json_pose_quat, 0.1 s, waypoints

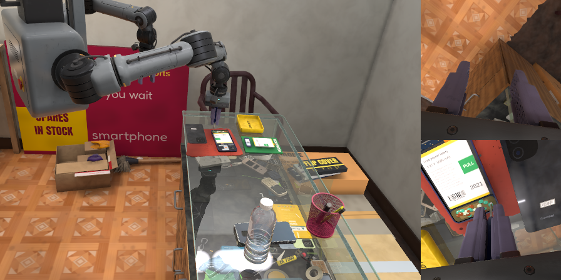R 582 -153 1020, 0 0 -100, -82 58 0, 9. L 472 250 1061, 0 0 -100, 100 0 0, 50. Base. Camera -260 -1246 1723, 52 69 -50, 82 -56 9
{"right": {"position": [0.582, -0.153, 1.020], "rotation": [0.001, 0.461, -0.888, -0.002], "gripper": 0.009}, "left": {"position": [0.472, 0.250, 1.061], "rotation": [0.001, -0.706, -0.708, -0.001], "gripper": 0.050}, "base": [0.000, 0.000, 0.000]}

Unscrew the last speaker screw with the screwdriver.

{"right": {"position": [0.582, -0.154, 1.018], "rotation": [0.001, 0.585, -0.811, 0.003], "gripper": 0.000}, "left": {"position": [0.472, 0.251, 1.062]}}
